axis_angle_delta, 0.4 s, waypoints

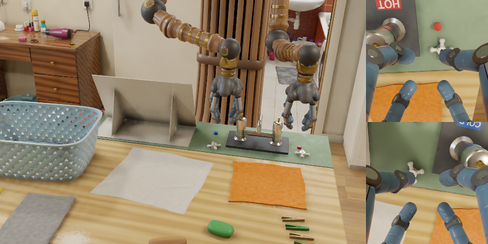R 583 131 136, 0 0 -100, 47 88 0, 54, tips 0 -37 179, 37 0 179, 0 37 179, -37 0 179. L 535 417 135, 0 -1 -100, -74 67 0, 54, tips 0 37 179, 37 0 179, 0 -37 179, -37 0 179. Base. Camera 2168 461 899, -85 -27 -44, -32 95 2

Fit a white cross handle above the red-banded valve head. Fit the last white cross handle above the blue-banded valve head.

right position: 2.8 -3.0 -8.6; rotation: 0.04 -0.02 1.00 9.2; gripper: 5.4; thumb: 0.0 0.0 0.0; index: 0.0 0.0 0.0; middle: 0.0 0.1 -0.1; ring: -0.1 0.0 0.0
left position: 1.2 3.6 -8.5; rotation: 0.17 -0.14 -0.98 1.9; thumb: 0.0 0.0 0.0; index: 0.0 0.0 0.0; middle: 0.0 0.0 0.0; ring: -0.1 0.0 0.0
base: 0.0 0.0 0.0
